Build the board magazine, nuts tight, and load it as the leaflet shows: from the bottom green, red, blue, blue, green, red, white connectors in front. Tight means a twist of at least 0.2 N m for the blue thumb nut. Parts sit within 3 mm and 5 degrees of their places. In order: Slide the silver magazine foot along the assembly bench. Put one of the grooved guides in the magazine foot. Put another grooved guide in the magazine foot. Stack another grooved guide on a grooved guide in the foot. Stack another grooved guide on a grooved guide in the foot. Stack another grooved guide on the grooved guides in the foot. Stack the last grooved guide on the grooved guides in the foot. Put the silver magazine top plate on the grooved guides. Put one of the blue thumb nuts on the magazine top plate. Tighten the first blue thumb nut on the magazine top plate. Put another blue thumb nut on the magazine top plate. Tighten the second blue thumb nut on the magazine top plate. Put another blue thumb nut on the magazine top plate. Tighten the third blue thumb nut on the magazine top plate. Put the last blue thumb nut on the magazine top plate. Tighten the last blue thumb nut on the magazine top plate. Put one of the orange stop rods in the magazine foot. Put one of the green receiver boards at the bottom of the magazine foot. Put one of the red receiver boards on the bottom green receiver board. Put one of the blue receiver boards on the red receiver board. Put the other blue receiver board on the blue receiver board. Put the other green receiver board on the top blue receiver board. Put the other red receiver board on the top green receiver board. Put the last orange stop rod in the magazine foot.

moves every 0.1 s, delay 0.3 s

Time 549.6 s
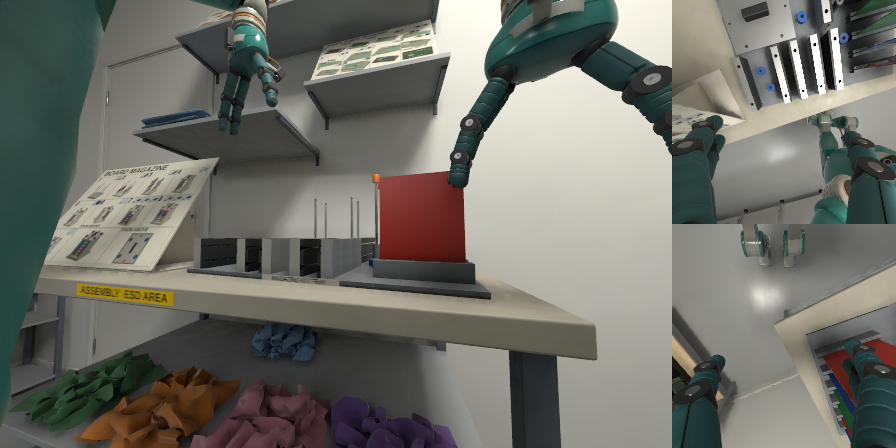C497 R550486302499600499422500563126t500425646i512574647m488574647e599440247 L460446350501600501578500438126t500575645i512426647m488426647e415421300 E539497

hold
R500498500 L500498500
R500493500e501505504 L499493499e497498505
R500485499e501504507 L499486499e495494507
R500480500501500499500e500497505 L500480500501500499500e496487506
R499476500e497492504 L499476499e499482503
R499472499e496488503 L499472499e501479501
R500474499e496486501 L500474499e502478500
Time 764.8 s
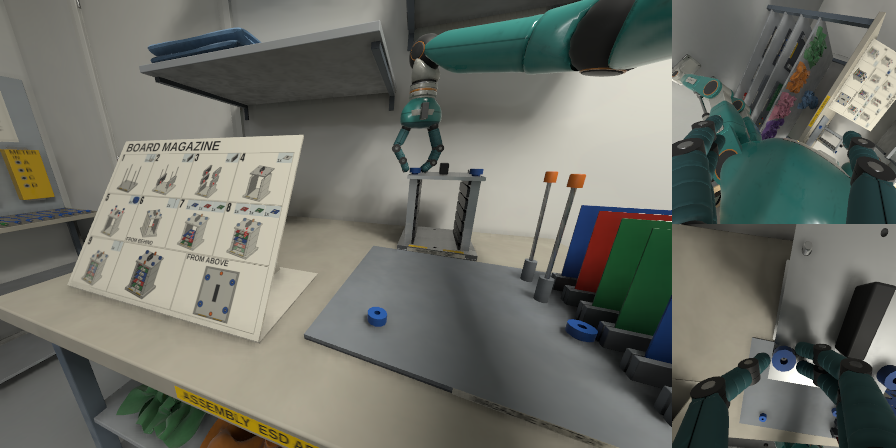C516 R549508394500600501600500506030t500475646i512522647m488522647e587465331 L442538157520558579474425561126t500575645i512426647m488426647e503507091 E454516

R500499500501449500500
R500500500501449499500
R500500500500449499500
R500500500500448500500
R500500500500448500500
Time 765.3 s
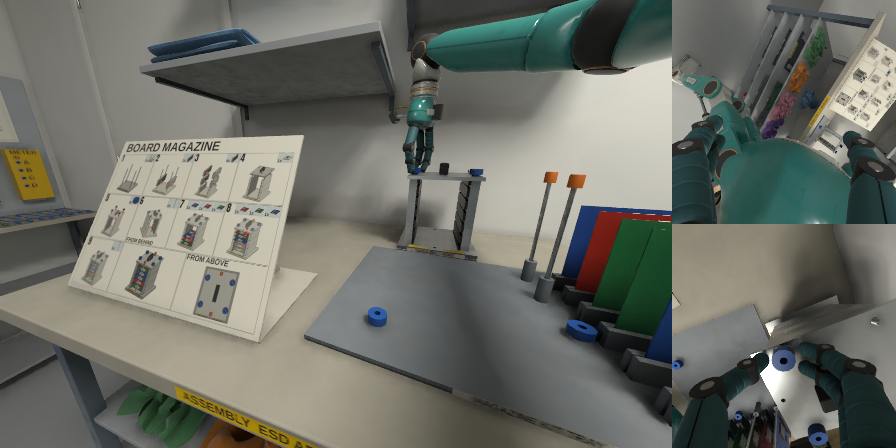C516 R549508394500600501541499591031t500475646i512524647m488523647e587465330 L442538157520558579474425561126t500575645i512426647m488426647e503507091 E454516

R500500500500448499500
R500500500500448499500
R500500500500447500500e500497499
R500500500500449500500
R500499500501449500500
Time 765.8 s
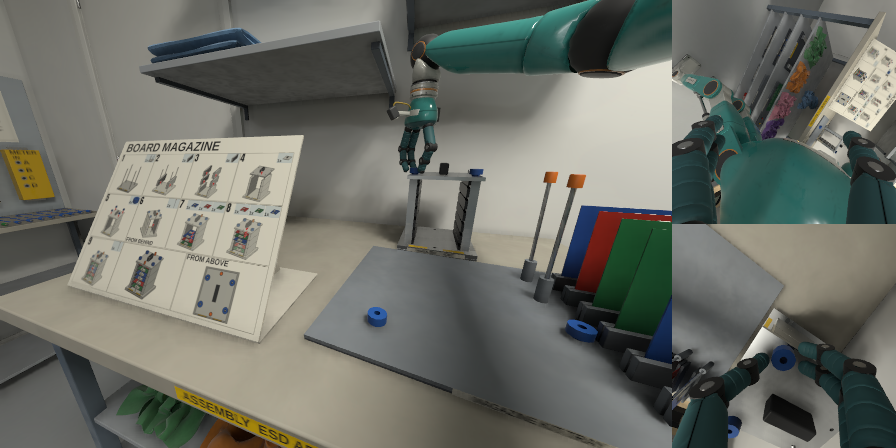C516 R549508394500600500454500589031t500475646i512524647m488523647e587466331 L442538157520558579474425561126t500575645i512426647m488426647e503507091 E454516

R500501500500448500500
R500500500500449499500
R499500500500448499500
R500500500500448500500
R500500500500448500500
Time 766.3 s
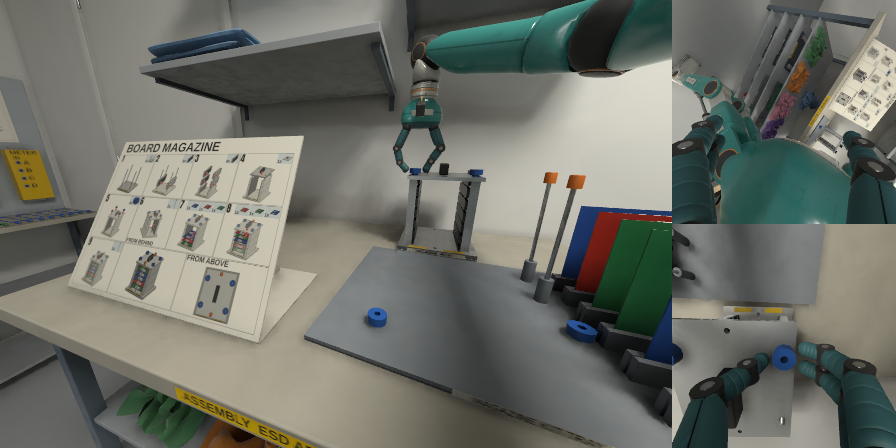C516 R549508394500600499401500512031t500475646i512524647m488523647e586466331 L442538157520558579474425561126t500575645i512426647m488426647e503507091 E454516

R500500500501448500500
R500500500501448500500e501497500
R500500500500448499500
R500500500500448499500
R500501500500448500500
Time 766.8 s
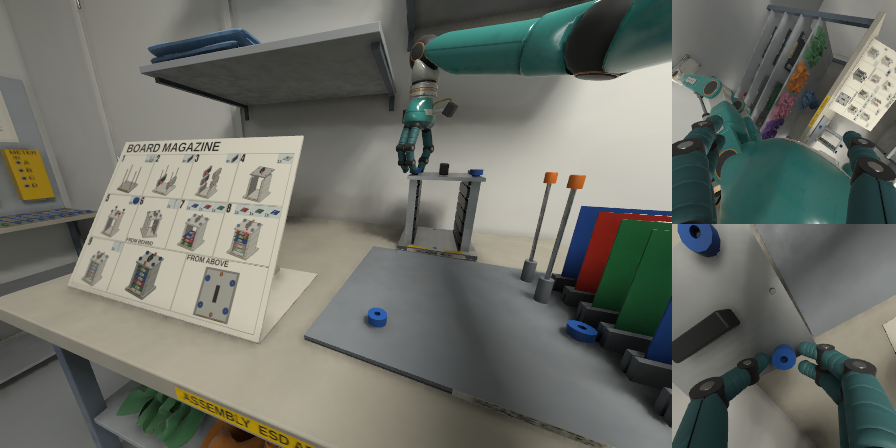C516 R549508394500600499436499423031t500475646i512524647m488523647e586466331 L442538157520558579474425561126t500575645i512426647m488426647e503507091 E454516

R500501500500448500500
R500501500501452500500
R500501500501471500500
R500501500500489500500
hold
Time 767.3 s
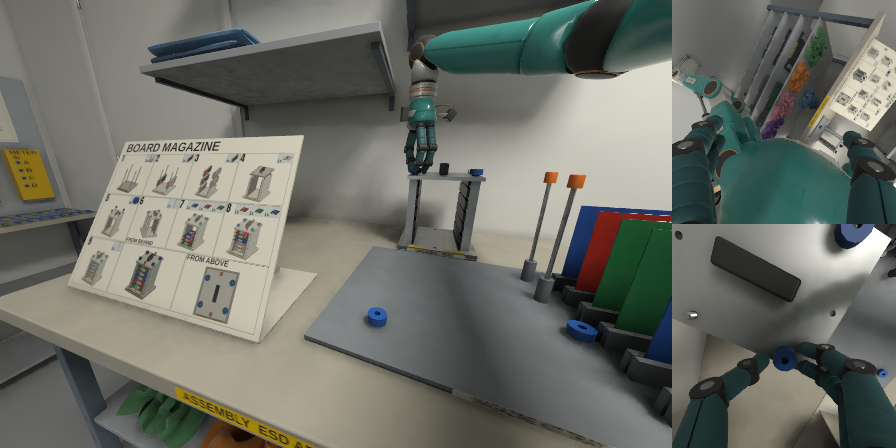C516 R549508394501600500527500404031t500475646i512524647m488523647e586466331 L442538157520558579474425561126t500575645i512426647m488426647e503507091 E454516

hold
R500499500500502500500t500505500i500496500m500496500
R500499500500503500500t500506500i500495500m500495500
R500500500500504500500t500506500i500495500m500495500
R500501500500507500500t500506500i500495500m500495500
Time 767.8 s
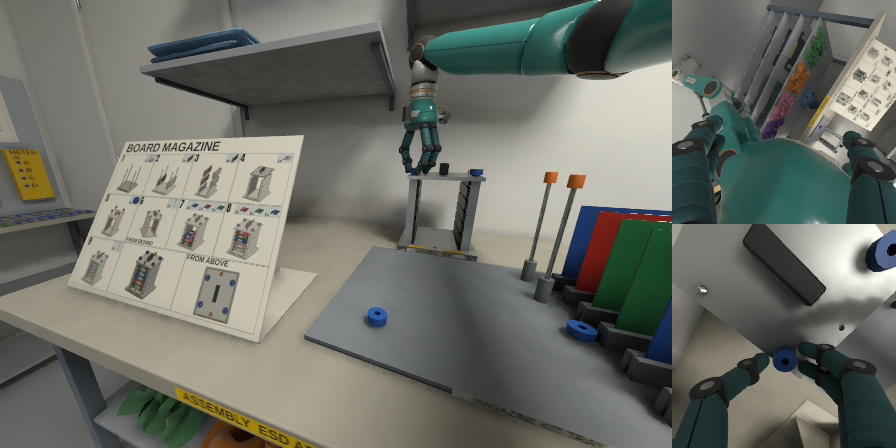C516 R549508394501600500536500407030t500476646i512523647m488523647e586466331 L442538157520558579474425561126t500575645i512426647m488426647e503507091 E454516

R500501500500512500500t500501500i500495500m500495500
R500500499500518500500i500495500m500495500
R500500499500532500500t500506498i500497499m500497499e500497500
R500500500499545500500t500513495i500494497m500494497
R500501501499550501500t500520492i500490496m500490496
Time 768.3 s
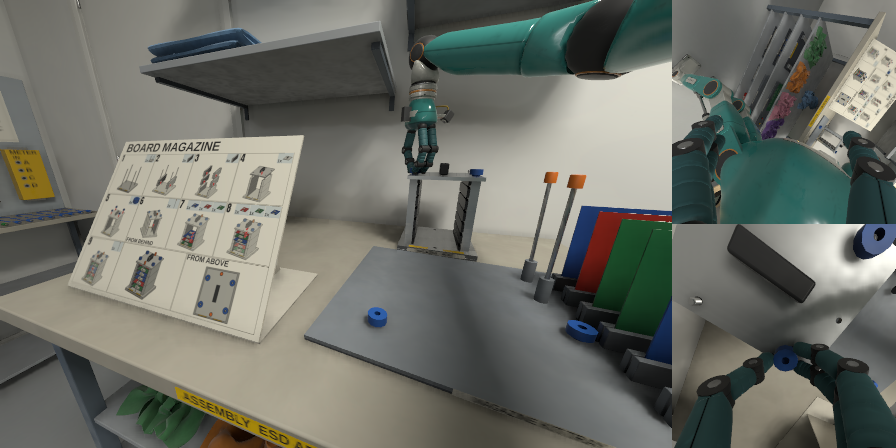C516 R549508394501600500517500401020t500480646i512517647m488517647e586466331 L442538157520558579474425561126t500575645i512426647m488426647e503507091 E454516

R500501500500552500500t500521491i500488495m500488495
R500500499500552500500t500519492
R500500499500552501500i500487495
R499500499500551501500
R499500499499552500500e500497499
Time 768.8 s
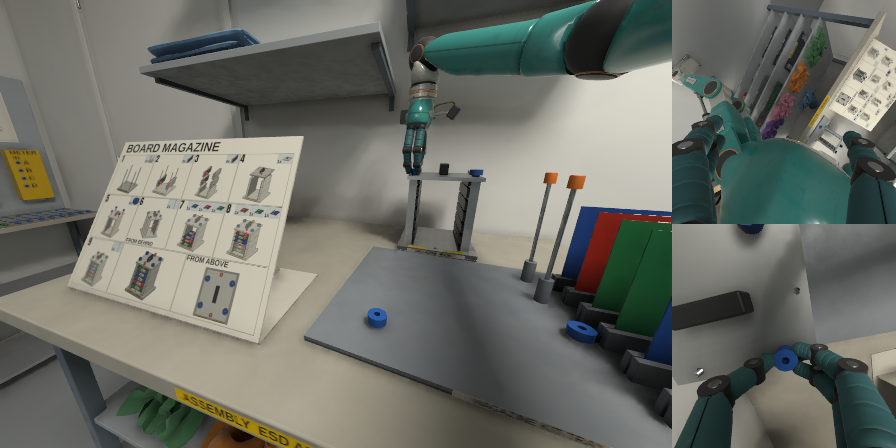C516 R549509394500600499425500434017t500482646i512517646m488516646e586466331 L442538157520558579474425561126t500575645i512426647m488426647e503507091 E454516

R499500500499552501500
R499500500500552501500
R499499500500552500500
R498499500500552500500
R498500500500552501500
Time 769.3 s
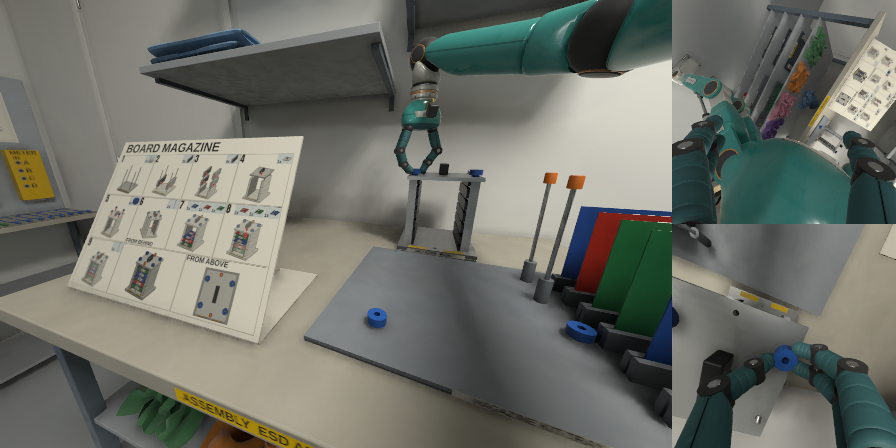C516 R550509394499600499401500517017t500482646i512517646m488516646e587466331 L442539157520558579474425561126t500575645i512426647m488426647e503507091 E454516

R499500501500552501500
R499499501500552501500
R498500501500552500500e500497500
R499500501501552500500
R499499502501553501500
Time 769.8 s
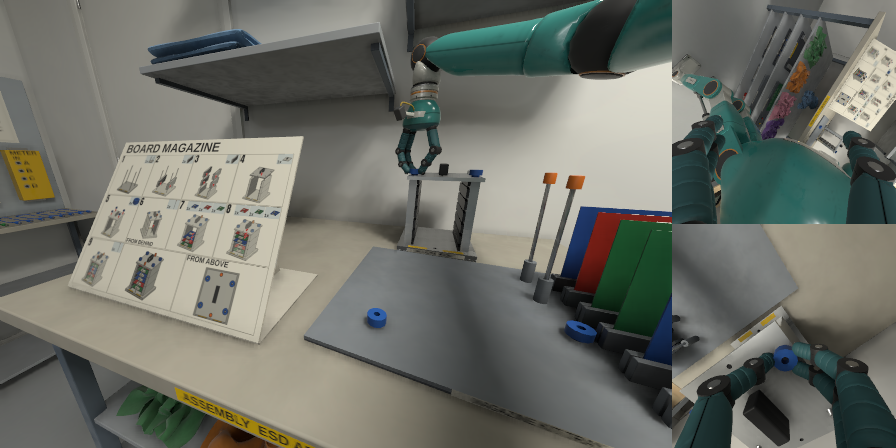C516 R550509393499600499469500595017t500482646i512517646m488516646e587466331 L442538157520558579474425561126t500575645i512426647m488426647e503507091 E454516

R499499502500553501500
R499500502500551501500
R500500502500551500500
R500499502500552500500
R500500502500552500500
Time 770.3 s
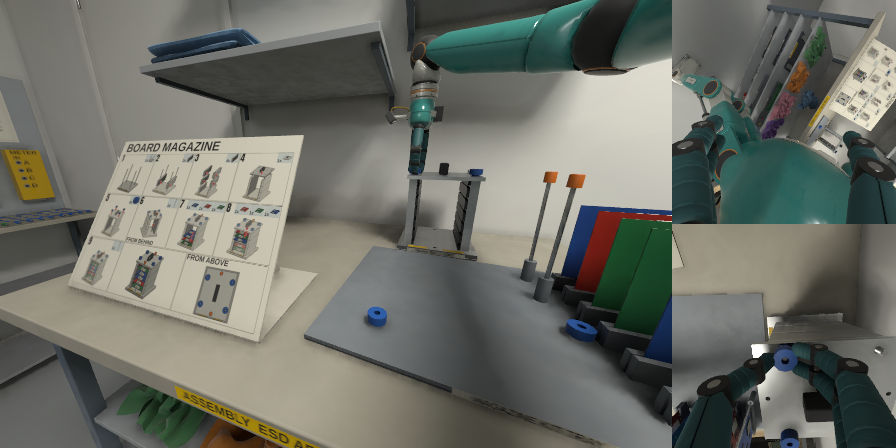C516 R549508393499600500562500578017t500482646i512517646m488516646e588465331 L442538158520558579474425561126t500575645i512426647m488426647e503507091 E454516

R501500502501552500500
R501500501501553500500e501496499
R501499501500552500500
R501499500500552501500i500490496m500486495
R501499500500549500500
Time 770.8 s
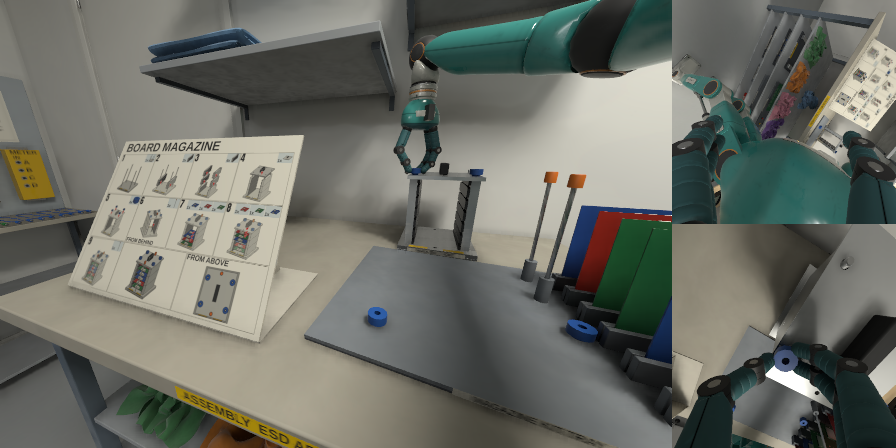C516 R549509393500600501600500500016t500483645i512515646m488517646e587465330 L442538157520558579474425561126t500575645i512426647m488426647e503507091 E454516

R500500499500489500500
hold
hold
hold
hold
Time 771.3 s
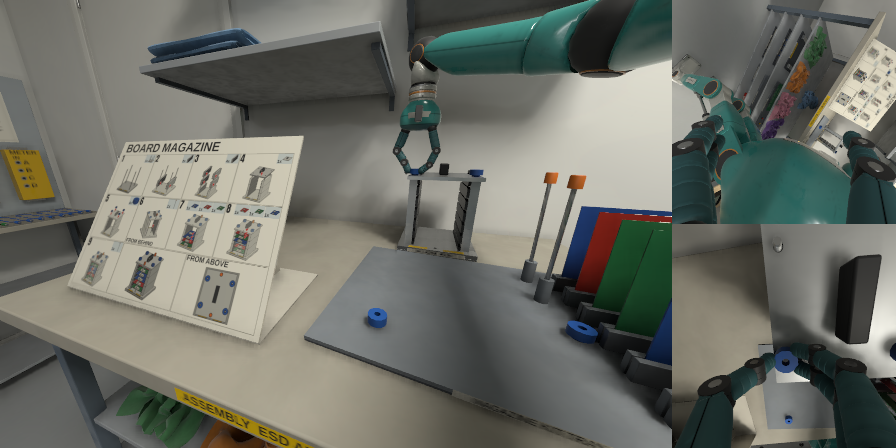C516 R549509394500600501596500471016t500483645i512515646m488517646e587466331 L442538157520558579474425561126t500575645i512426647m488426647e503507091 E454516

R500499499500496500500t500512496i500493498m500490497
R501498499500493499500t500504499i500498499m500497499
R501498498500488499500t500499500i500501500m500501500
R501498498500482500500t500498500i500502500m500502500
R501498498500472500500t500497500i500503500m500503500
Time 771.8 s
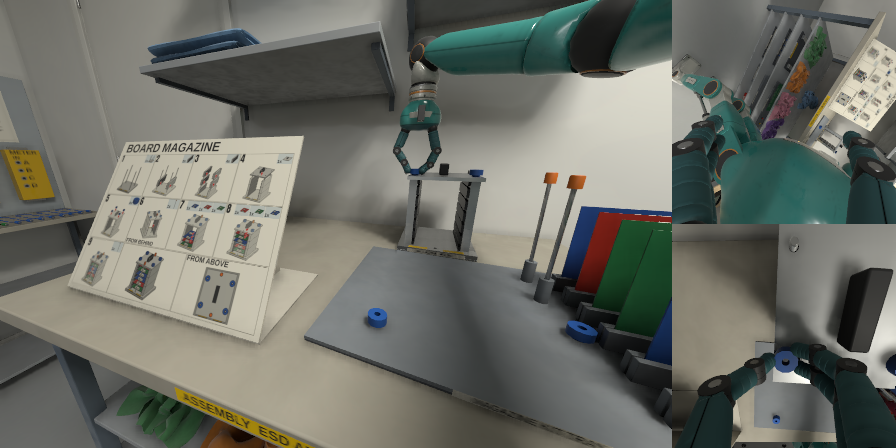C516 R549509394501600501598499478017t500482646i512516646m488518647e587466331 L442538157520558579474425561126t500575645i512426647m488426647e503507091 E454516

R501499499500463499500t500497499i500504500m500505500
R500500500500460499500t500496499i500506500
R499501500501459499500i500504500
R500501500501459499500i500503500
R501501500500462499500e501497499
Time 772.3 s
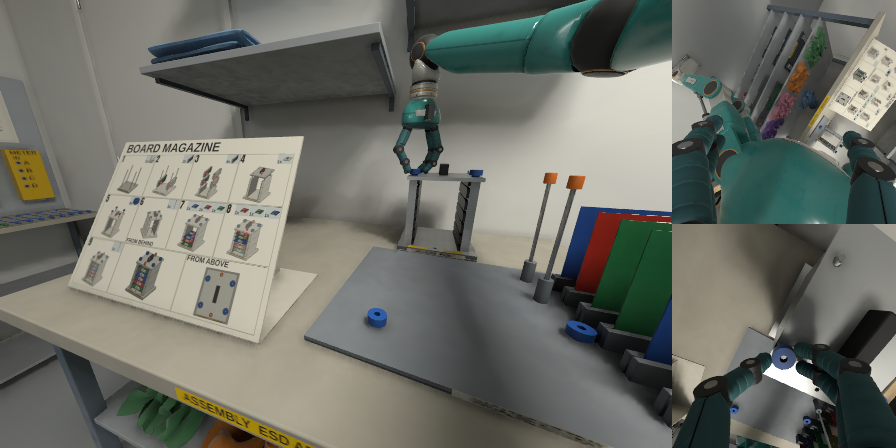C516 R549508393501600501595499531026t500477645i512520646m488522647e587466331 L442539157520558579474425561126t500575645i512426647m488426647e503507091 E454516

R500501500500477499500
R500500500500492500500
hold
hold
R500499500500500500500
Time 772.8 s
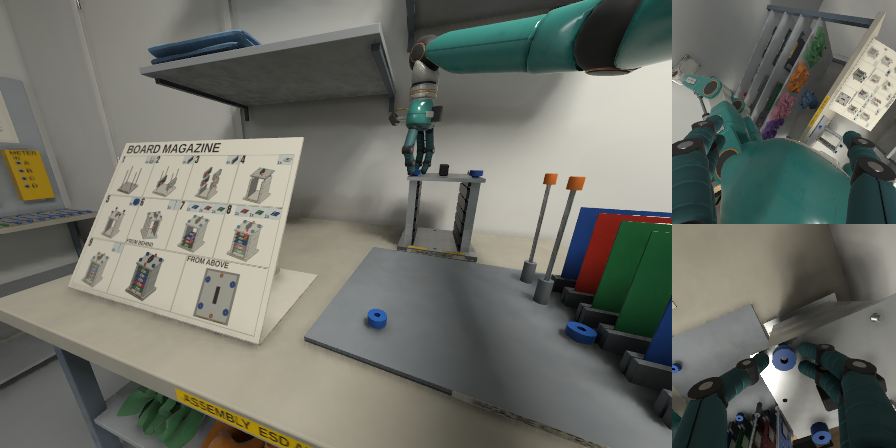C516 R549509393501600502567498575031t500475645i512523646m488523647e588465330 L442539157520558579474425561126t500575645i512426647m488426647e503508091 E454516

hold
Rt500504500i500496500m500495500
hold
Rt500504500i500496500m500495500
Rt500504500i500496500m500495500
Rt500504500i500496500m500495500
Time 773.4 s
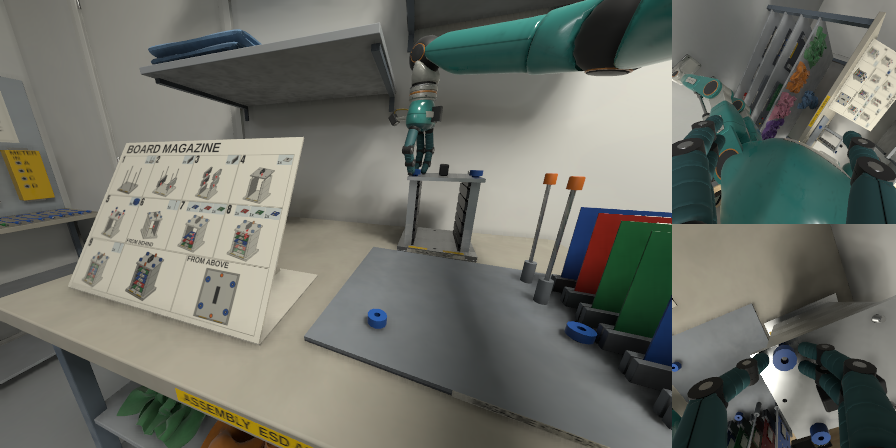C516 R549509393501600502567498575028t500477645i512522646m488522647e588465330 L442539157520558579474425561126t500575645i512426647m488426647e503508091 E454516

Rt500499500i500496500m500495500
Rt500501500i500500501m500499500
Rt500511496i500492497m500492497
Rt500523490i500485494m500484493
Rt500530485i500478490m500478490
Rt500528486
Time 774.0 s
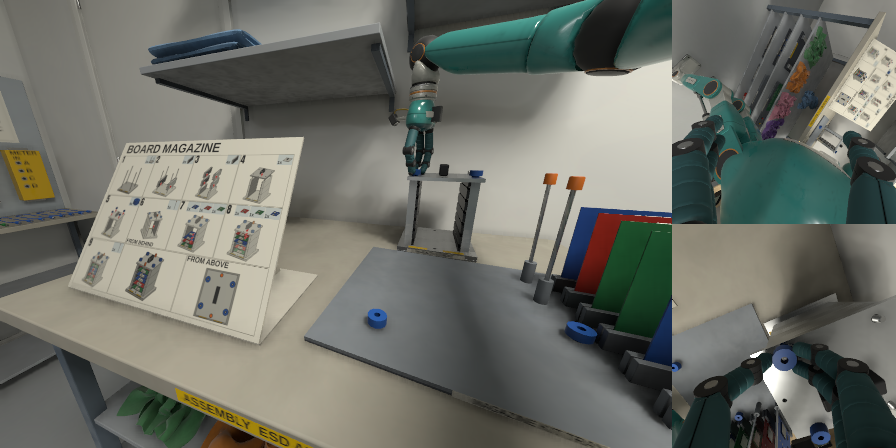C516 R549509393501600502567498575018t500481645i512517647m488515647e588465330 L442539157520558579474425561126t500575645i512426647m488426647e503508091 E454516

Ri500478490m500478490
hold
R501500501500502500500
R501500501500505500500
R500500500500508500500
R500500500500512500500
R501500500500517501500
R501500500500516501500
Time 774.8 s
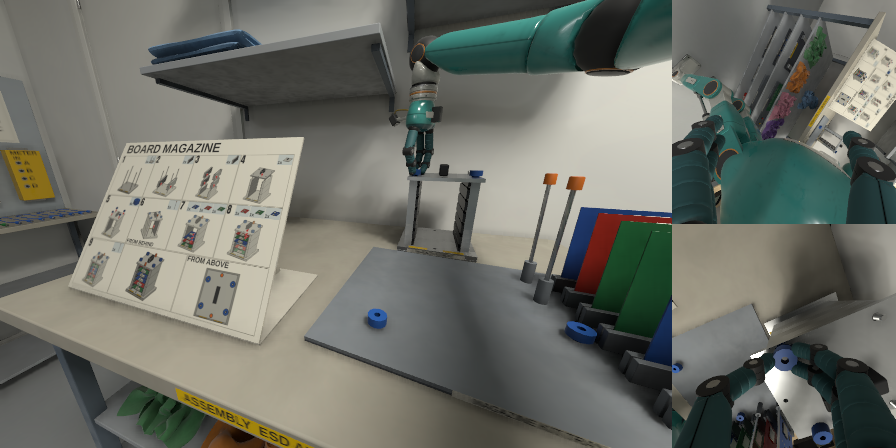C516 R549509393501600502570498572015t500483645i512516646m488514646e588465330 L442539157520558579474425561126t500575645i512426647m488426647e503508091 E454516

R501500500500511500500
R500500500500508500500
R500500500500507500500
R501500500500507500500
R501500500500507500500
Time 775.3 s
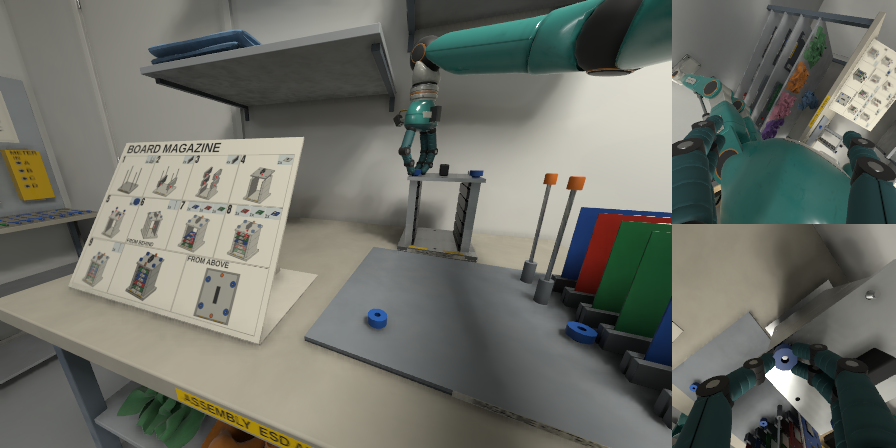C516 R549509393501600502584498554015t500483645i512516646m488514646e588465330 L442539157520558579474425561126t500575645i512426647m488426647e503508091 E454516

R501500500500507500500
R501500500500507500500
R501500500500507500500
R501500500500508500500
R501500500500508500500
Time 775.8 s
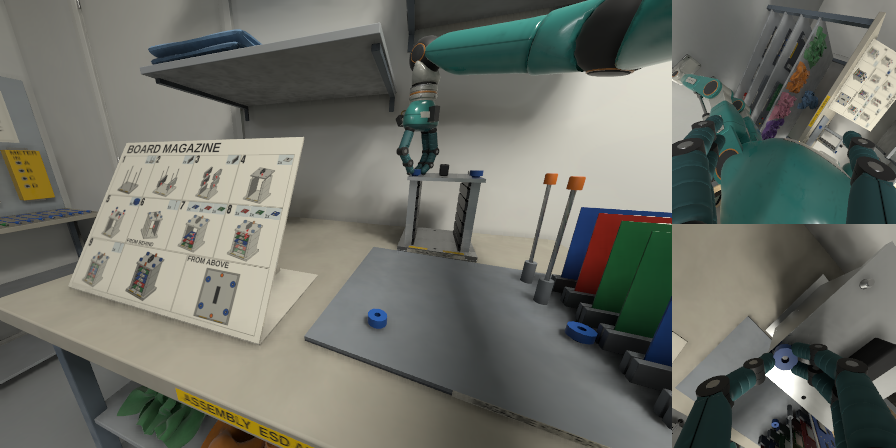C516 R549509393501600502590498543015t500483645i512516646m488514646e588466330 L442539157520558579474425561126t500575645i512426647m488426647e503508091 E454516

R501500500500507500500
R501500500499509500500
R501500500499515501500
R501499499500518501500
R501499498500519500500
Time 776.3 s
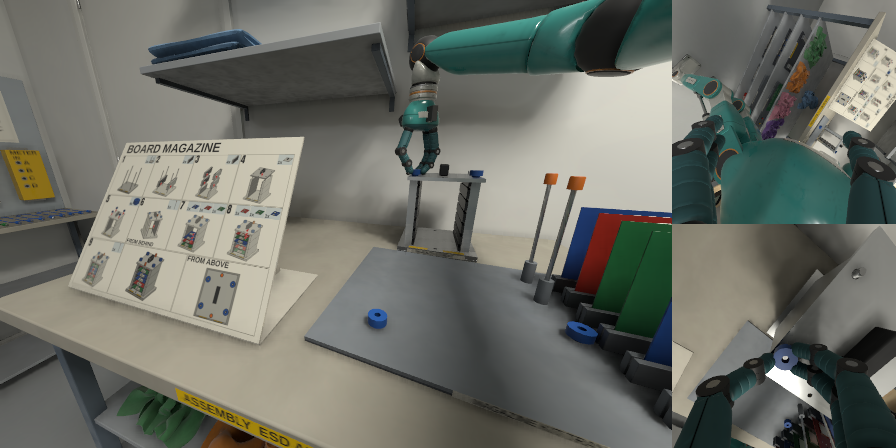C516 R549509393501600502595498532015t500483645i512516646m488514646e588466330 L442539157520558579474425561126t500575645i512426647m488426647e503508091 E454516

R501499498500519500500t500527486i500482492
R500499498499519500500
R500499497499517500500
R500499497500512500500
R500499497500508501500
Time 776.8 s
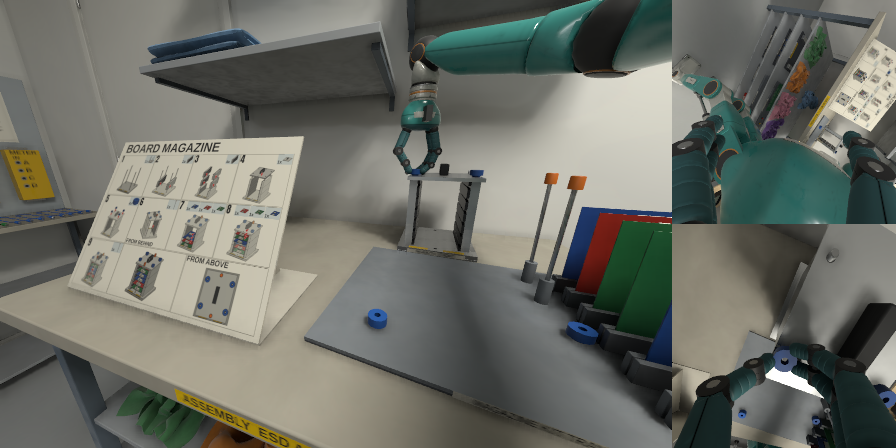C516 R549509393501600501600499501014t500483645i512513645m488514646e587466330 L442539157520558579474425562126t500575645i512426647m488426647e503508091 E454516

R500499497499507501500
R500499497499508500500
R500499497500508500500
R500499497500507500500
R500499497499507500500
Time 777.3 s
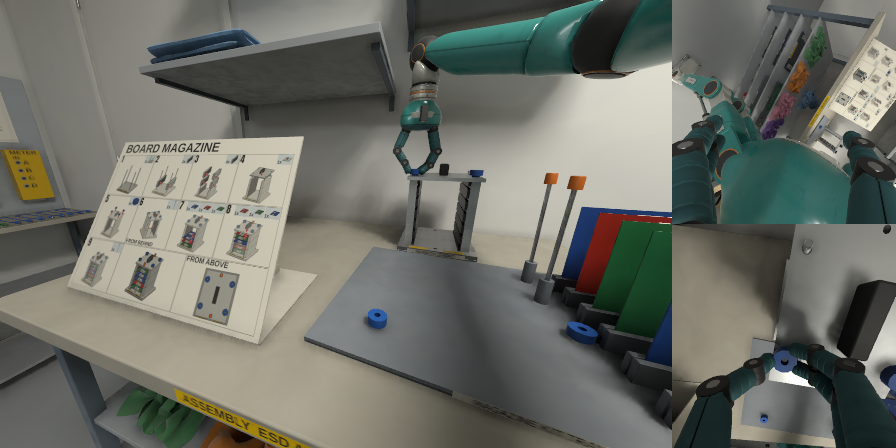C516 R549509393500600501599500483014t500483645i512513645m488515646e587466330 L442539157520558579474425562126t500575645i512426647m488426647e503508091 E454516

R500499497499507500500i500484493m500477489
R500499496500507500500
R500499499500500500500
hold
hold
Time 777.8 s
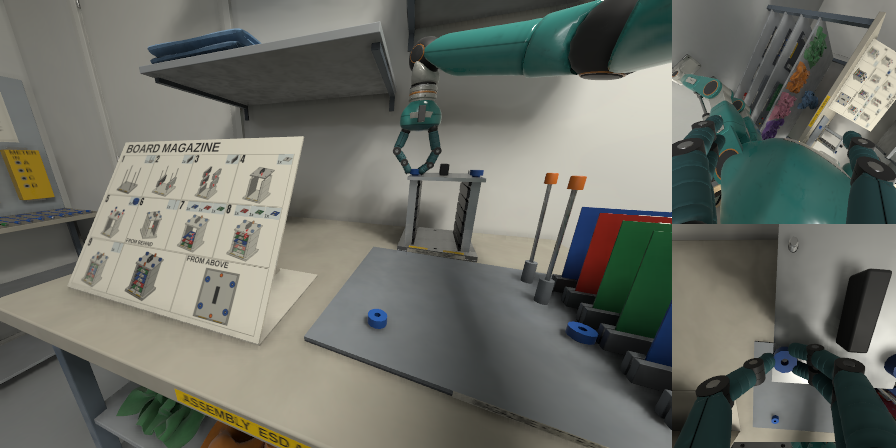C516 R549509393501600501596499472014t500483645i512513645m488515646e587466330 L442539157520558579474425562126t500575645i512426647m488426647e503508091 E454516

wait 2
Rt500526487i500485494m500478490
Rt500513495i500493497m500489496
R500498499t500499500i500501500m500500501
Rt500498500i500502500m500501500
R500498499t500498500i500503500m500502500
Rt500497500i500504500m500503500
Rt500495499i500508500m500508499
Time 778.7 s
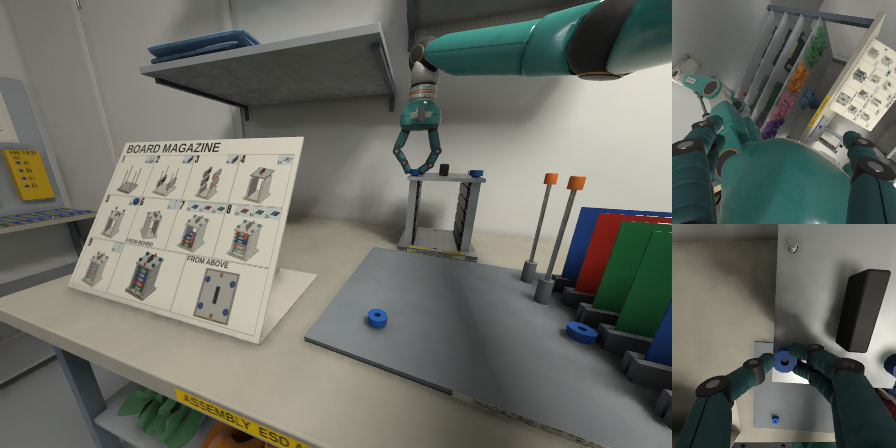C516 R549509394501600501596499473017t500481645i512513646m488516647e587466331 L442539157520558579474425561126t500575645i512426647m488426647e503508091 E454516

Rt500494500i500510501m500507500
Rt500497500
R500498499i500504500
R500486499i500501500
R500475496
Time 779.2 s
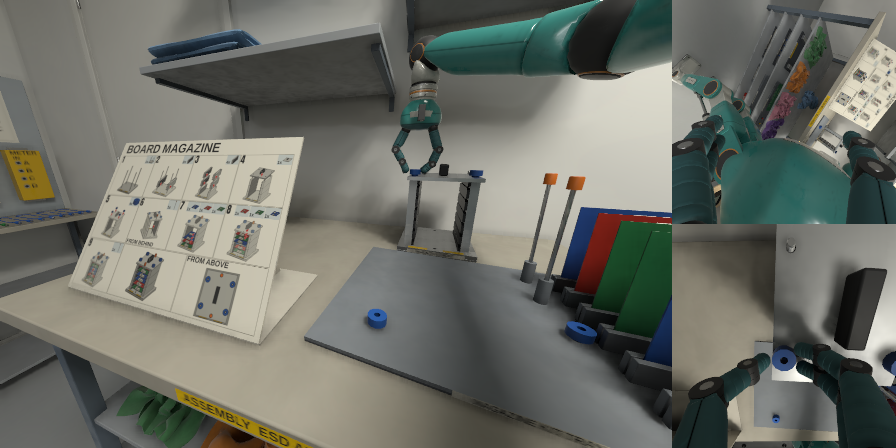C516 R549509393501600501596499473031t500474645i512522646m488523646e587466331 L442539157520558579474425561126t500575645i512426647m488426647e503508091 E454516

R502477481
R505486464
R506495454500497500500
R504503450499492500500
R499509449497484500500
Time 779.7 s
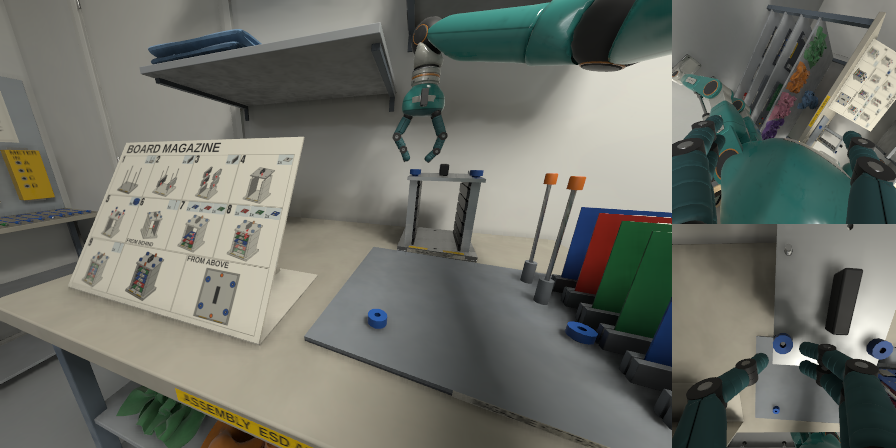C516 R550500388501600501596500473033t500474645i512525646m488524647e593461327 L442539157520558579474425561126t500575645i512426647m488426647e503508091 E454516

R492513451496477501500
R485519455496472501500
R480523458496469500500
R475525462495468499500
R472526465495467499500
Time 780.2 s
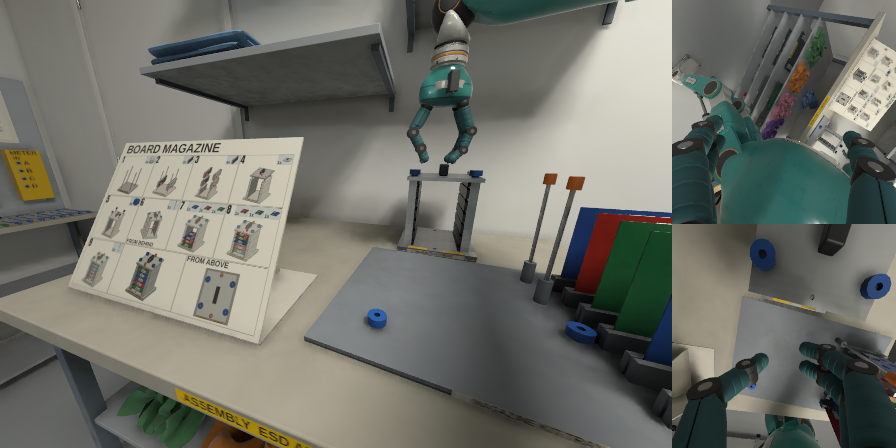C516 R549503361501600499600499501033t500474645i512525646m488524647e606447313 L442539157520558579474425561126t500575645i512426647m488426647e503508091 E454516

R471527467496466499500
R471527467497466498500
R471527466497467498500e480530524
R471526466497469498500
R471526465498470497500
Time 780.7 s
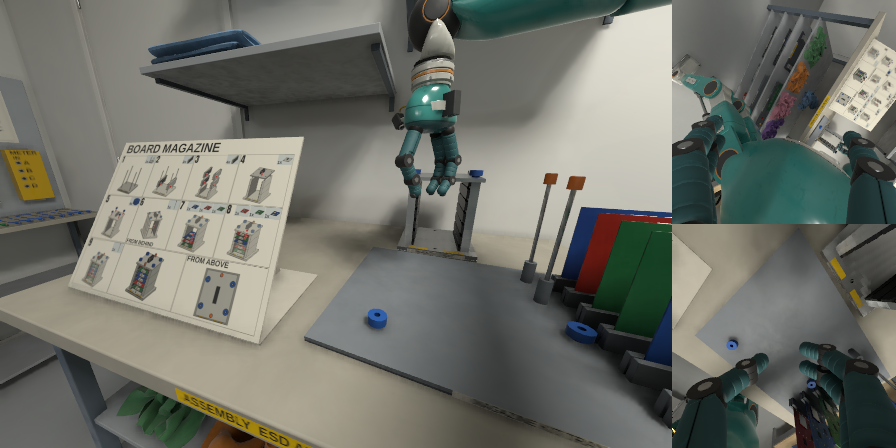C516 R534519338507599493576499565033t500474645i512525646m488524647e601457321 L442539157520558579474425561126t500575645i512426647m488426647e503508091 E454516

R472526467498473497500
R474527469499477498500
R477527472499480498500
R486525483499488499500
R494523493500495500500
